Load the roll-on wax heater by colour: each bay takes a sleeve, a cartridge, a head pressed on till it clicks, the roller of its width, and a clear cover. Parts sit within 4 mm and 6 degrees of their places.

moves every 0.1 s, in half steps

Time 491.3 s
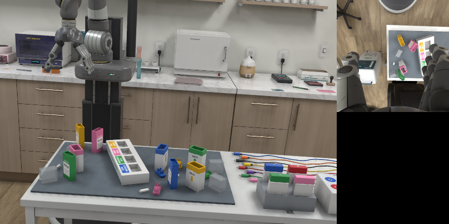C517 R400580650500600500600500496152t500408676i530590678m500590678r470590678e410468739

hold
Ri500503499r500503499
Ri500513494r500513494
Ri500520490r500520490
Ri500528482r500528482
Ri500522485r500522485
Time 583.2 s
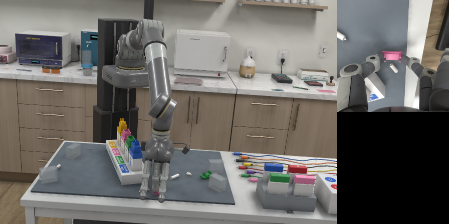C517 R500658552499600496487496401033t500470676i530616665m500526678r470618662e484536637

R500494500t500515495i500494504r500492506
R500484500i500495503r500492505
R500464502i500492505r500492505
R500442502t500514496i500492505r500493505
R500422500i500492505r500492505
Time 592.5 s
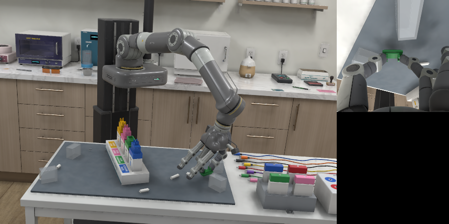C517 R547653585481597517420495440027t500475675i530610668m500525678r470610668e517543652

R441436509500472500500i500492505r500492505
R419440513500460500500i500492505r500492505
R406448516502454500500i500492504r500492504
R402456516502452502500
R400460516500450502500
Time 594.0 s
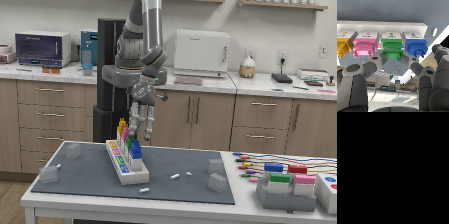C517 R473623597478597487532495405027t500475675i530595676m500526679r470595676e478485674

R494504501
hold
hold
R500508498496500498500t500515495i500501500m500470488r500501500
R500516498492500495500t500525489i500502499m500456477r500502499
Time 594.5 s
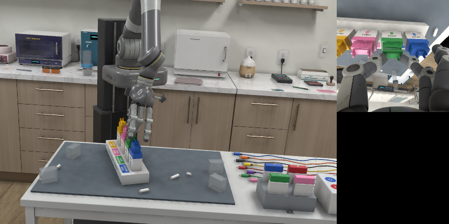C517 R473624597479597485533493406027t500475675i530596676m500525679r470596676e477485674

R500518502494500497500t500529487i500501500m500451472r500501500
R500516502t500530486i500499500m500450471r500499500
R500516500t500529487
R500516500m500449470
R500522500t500528488r500499500
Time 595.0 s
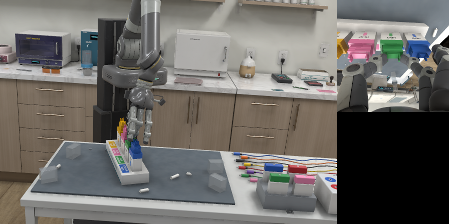C517 R473627597480596483533490406026t500477674i530595676m500526679r470595676e478486673

R500528500t500529487i500499500m500450471
hold
hold
R500514500t500528487i500501500m500450472
R500502500t500520492i500508497m500461481r500508497
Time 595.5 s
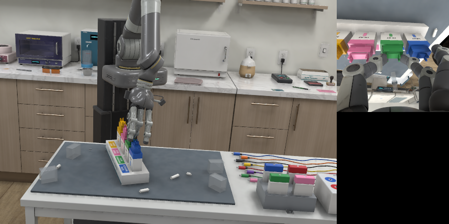C517 R473627597480596482533490406026t500477674i530595676m500526679r470594676e478486673

R498500500t500504499i500521488m500484494r500516491
R498498502t500492502i500522487m500501499r500522487
R500498502t500491502i500520487m500504499
R500494498t500491502i500514490r500513491
R496482500500498500500t500494501r500510493
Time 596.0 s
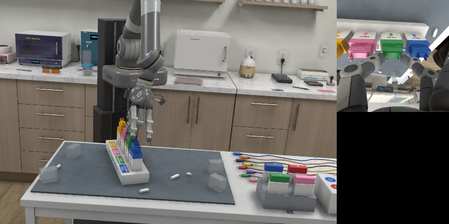C517 R473626597480596483533491406037t500469676i530623659m500529678r470619662e478485673

R490470499500494498500t500498500r500508494
R468466497502486496500i500502498
R444468493504478496500t500501500
R426474492506472495500
R419482489508468495500
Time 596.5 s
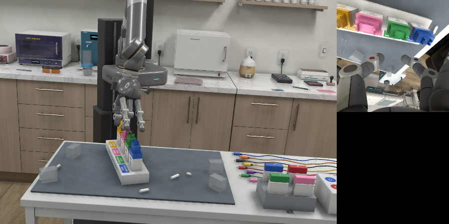C517 R459618596486598484551493414039t500468676i530623659m500530678r470624658e466481677

R417488489506466495500
R421494489506466495500
R437506491506472497500
R458516494504482498500
R482514496
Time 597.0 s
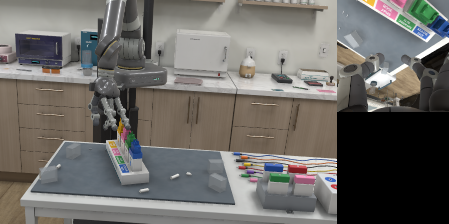C517 R443619594494599486570495429039t500468676i530623659m500530678r470624658e452482675

R496504500500498500500
hold
hold
hold
Rt500491503m500508503
Rt500472506m500528505
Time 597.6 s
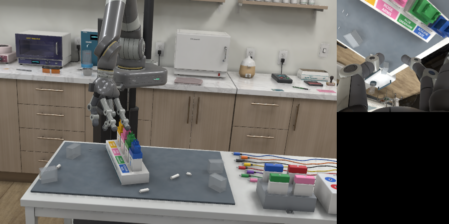C517 R443619594494599486570495429039t500468676i530623659m500530678r470624658e451482675

Rt500452504m500548503
Rt500448498m500551497
Rm500536494
Rt500478493
Rm500506498
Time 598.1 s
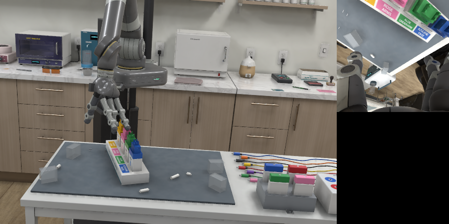C517 R443619594494599486570495429152t500412678i530623659m500589679r470624658e451482675

Rt500496498
R498500500t500502499i500502498m500496500
R490498499502496500500t500511500m500488500
R480502498502492498500m500488500
R464522495502486498500t500510499m500489499
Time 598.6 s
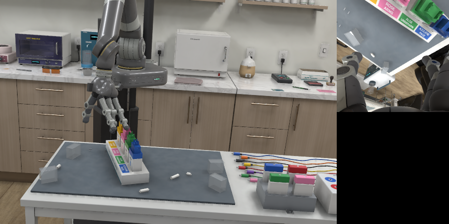C517 R441619593495599487572495431140t500417677i530622659m500580679r470624658e449483674

R449546492504480498500t500508499m500489499
R439560491506474499500t500507500m500489500
R437564491506472499500t500506500m500488500
R436564493506474499500t500507499m500487500
R436564493506474499500t500507499m500488500
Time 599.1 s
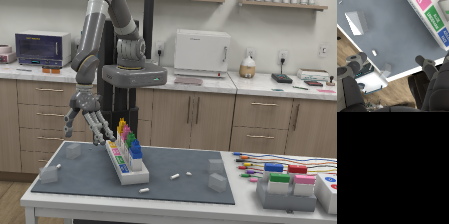C517 R425635591499600492587497450113t500427676i530622660m500563678r470624658e435493664

R434566492506474499500t500508499m500488500
R436566493506474501500t500508500m500488500
R436566493506472501500t500509500m500488496
R443564491506474501500t500510500m500488490
R454554494504482500500t500510500m500487484
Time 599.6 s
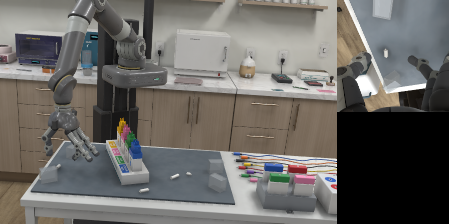C517 R407653589501600499597499474082t500438676i530622660m500544674r470624658e420510655

R470542495502488502500t500510500m500488486
R486522499500494502500t500510500m500489491
Rt500511495m500490497
R500498500t500512489m500494499
Rt500512485m500495500
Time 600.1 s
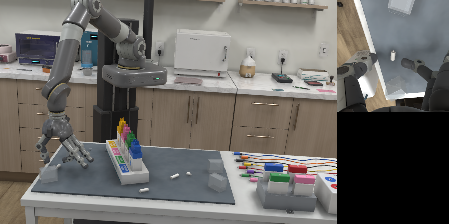C517 R403659589500600500598500480049t500454672i530622660m500527660r470624658e417516653

Rt500513486m500495500
Rt500510491
Rt500508496
Rt500506499
Rt500505501
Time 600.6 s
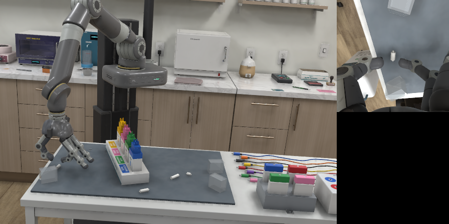C517 R403659589500600500598500480030t500469657i530622660m500522660r470624658e417515653

Rt500506501i500504496
R502512500
R502532498t500502500m500501500
R502538498500498500500m500502500
R502528500t500499500
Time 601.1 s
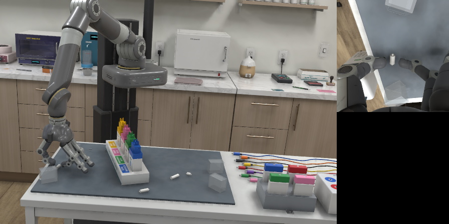C517 R403664589500600500598500480025t500474658i530622659m500523660r470624658e417519650

R500514500
Rm500501500
R500502500t500499500
hold
Rt500500501i500503497
Rt500505500m500496500
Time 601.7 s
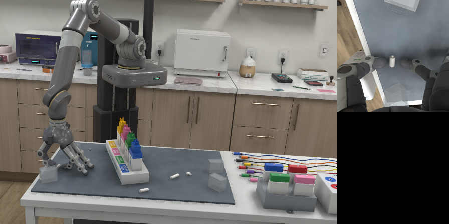C517 R403666589500600500598500480026t500474658i530622660m500524660r470624658e417520650

hold
Ri500503497m500495500
Rt500503500m500495500
Rt500503500
Rm500496500
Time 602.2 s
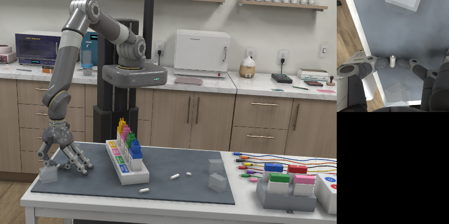C517 R403666589500600500598500480015t500479658i530621660m500517660r470624658e417520650

Rt500503500m500496500
Rt500504500m500496500
Rm500496500
Rt500504500m500496500
Rt500504500m500495500
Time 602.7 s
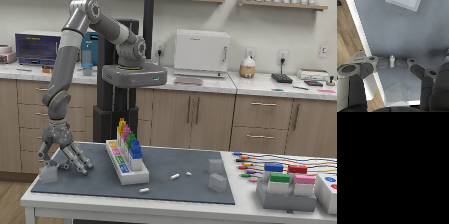C517 R403666589500600500598500480008t500482658i530621660m500513660r470624658e417520650

Rt500500499i500503497m500499499
Rt500502498i500501499m500496497r500498502
Ri500496503m500495497r500493506
R502496500t500504498i500493506r500490508
R500484502i500491507r500491507
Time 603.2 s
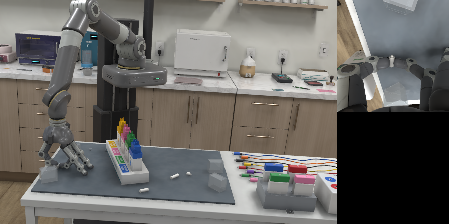C517 R404665589501600500598499480006t500482657i530616664m500512659r470617664e417520650

R498464502i500492506r500492506
R500442500i500494504m500495498r500492505
R500420498r500492505
R502408500i500496502r500492505
R510402503502498500500i500496503r500492505
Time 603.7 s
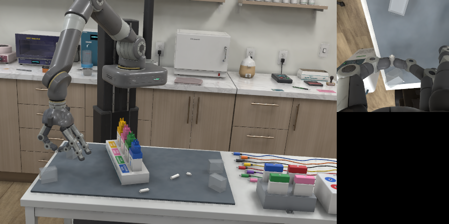C517 R404645589500600500598500481005t500483657i530607670m500511659r470605671e419508657

R524404504502496500500i500495503r500493504
R548416506504490498500t500504499i500495503m500495498
R570432508504486498500i500501499
R583450511504482500500r500498501e535466519
R593464512506480501500
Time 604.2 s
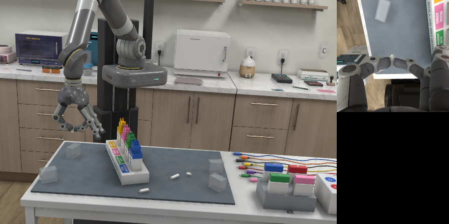C517 R421626591500600502600500493004t500483658i530602674m500511660r470599675e428495665

R595472512506480499500
R599476512506478499500
R597478512506478501500
R599478512506478501500
R599480512506480501500
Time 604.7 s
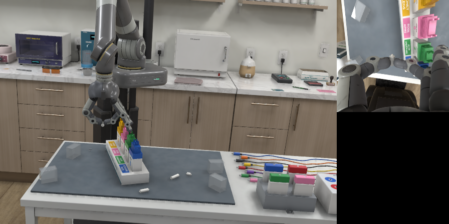C517 R448619594499600507599500514004t500483658i530603674m500511660r470599675e439490667

R599482512504480500500
R597494514504478500500
R595514514506478501500
R572534508504484500500
R538546503502492498500
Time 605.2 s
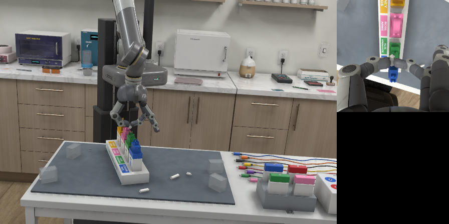C517 R471621597496599510595501531004t500483658i530603673m500511660r470599675e449491663

R512536503
R500516500
hold
hold
R500498500
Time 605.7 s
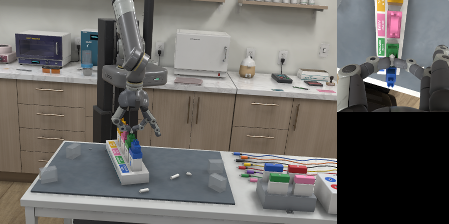C517 R472626597497599511595499532004t500483658i530603673m500511660r470599675e449493661

R502498500498496500500
R506500499498494500500
R504502496
R502506496500498500500
R500506496
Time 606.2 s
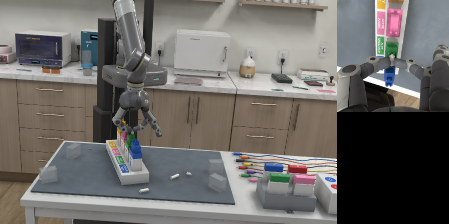C517 R473627597497599510594500535004t500483658i530603673m500511660r470599675e450493660

R500504498
R500504500494500497500
R500506502488500495500
R498506504486500495500
R500506504486500497500
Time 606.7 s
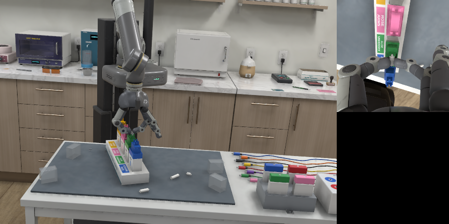C517 R473629597500600502594500535004t500483658i530603673m500511660r470599675e448492662

R502506500492500497500
R500506500
hold
hold
hold
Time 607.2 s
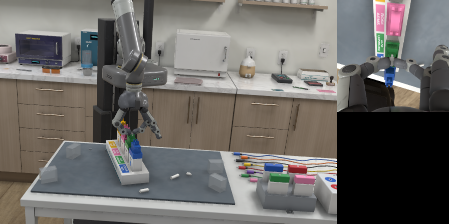C517 R473629597500600500594500535004t500483658i530603673m500511660r470599675e448491663

hold
Rt500503498i500504498m500496498r500499500
R500498500t500501499i500501499m500499499
Rt500499500i500500499m500501500r500501500
R500494500t500498500i500499501m500502500r500501500
R500476500t500496500i500496503m500504500
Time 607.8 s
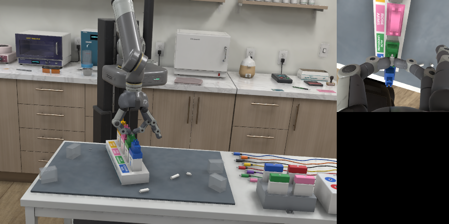C517 R473629597500600500594500535006t500483658i530603673m500512660r470599675e448491664

R502456500t500493500i500502500m500508500r500506497
R504436500498502500500i500512491m500509500r500514492
R510426497500510500500i500518487r500514491
R531450491502526500500i500515489r500511493
R554490480502544500500i500512491r500509493
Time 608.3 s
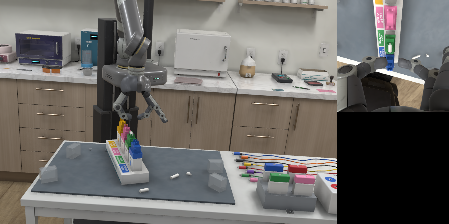C517 R476613596501600499597500526021t500476658i530617663m500521660r470612667e450485671

R566530478502552500500i500507494r500510492
R568556478500554500500r500509492
R564566477500554500500r500507494
R564570477500554500500
R566570478498552500500i500501499
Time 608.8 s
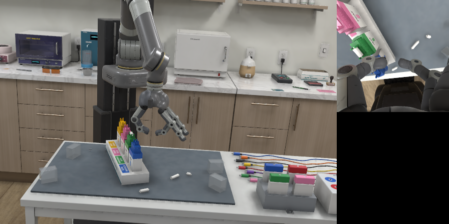C517 R494628589500600500596500474023t500476658i530624658m500522660r470624657e463495658

R566570480498552500500
R564572479498554500500
R564574479498552500500e553562462
R560580479500548500500e551568464
R552584482498542498500
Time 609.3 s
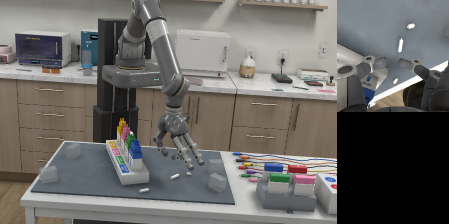C517 R512648583499600501572501430023t500476658i530625657m500522660r470625657e479512647

R533574489498528498500
R516558495498514498500
R504532496
R500510500498500500500
hold
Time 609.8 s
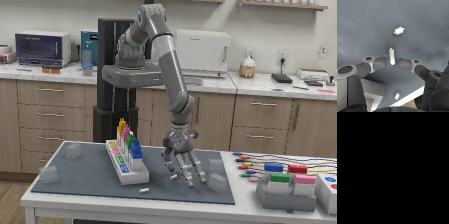C517 R517661582500600500561500421023t500476658i530625657m500522660r470625657e485521643

hold
R500512500
R500526500
R500526502
R500518502
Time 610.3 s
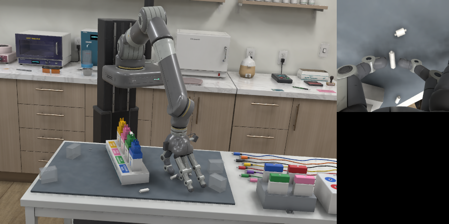C517 R517665582500600500561500421023t500476658i530625657m500522660r470625657e486524642

R500510500
R500504500
hold
hold
Rt500505500m500495500
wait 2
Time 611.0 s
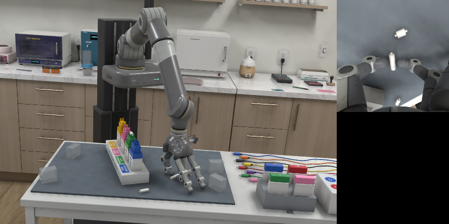C517 R517666582500600500561500421017t500478658i530625657m500519660r470625657e486525642

Rt500504500m500495500
Rm500496500
Rt500503500m500495500
Rt500504500m500495500
Rt500504500m500495500
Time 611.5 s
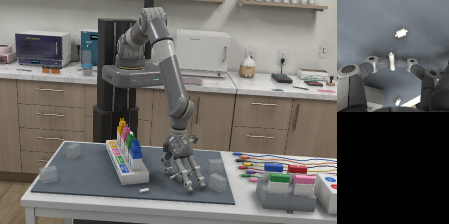C517 R517666582500600500561500421008t500482658i530625657m500513660r470625657e486525642

Rt500500499i500499501m500499499r500499501
Rt500501498i500495505m500496497r500496503
Rt500502498i500493506m500495497r500493506
Rt500504498i500493506m500494497r500493506
R500494500i500492506m500495498r500492506
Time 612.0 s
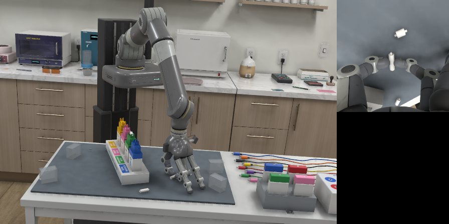C517 R517666582500600500561500421006t500482657i530620661m500512659r470620661e486525642

R500484502i500492506r500492506
R500466502i500492506r500492506
R500442500i500492505m500495498r500492505
R500420498i500492505r500492505
R500406498i500492505r500492505
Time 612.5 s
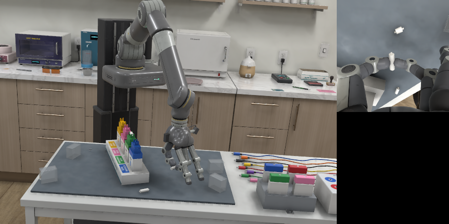C517 R517654582500600499561500421005t500483657i530608670m500511660r470608670e484516646

R498398502i500492505r500492505
R496396504502502500500i500492504m500495498r500492504
R487404513502514500500i500495502r500495502
R470416528502530500500i500497501r500497501
R455436538502542498500t500504499i500496502r500496502
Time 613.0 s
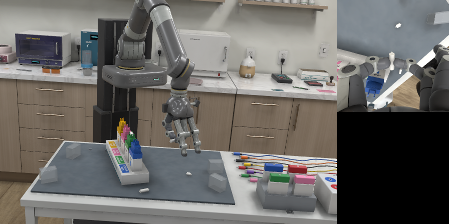C517 R514627585500600500552500415005t500483657i530598675m500511660r470598675e480499658

R444460545502550498500
R442480547502554498500
R444490547502554500500m500494497
R444494549502554500500
R444494549502554498500
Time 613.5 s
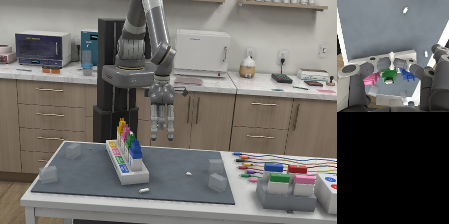C517 R498620599502600500503500400005t500483658i530595677m500511660r470595677e474487670

R442494549500552498500
R442494549500552498500
R444494549500554498500
R444494549500554500500
R444494547502552500500
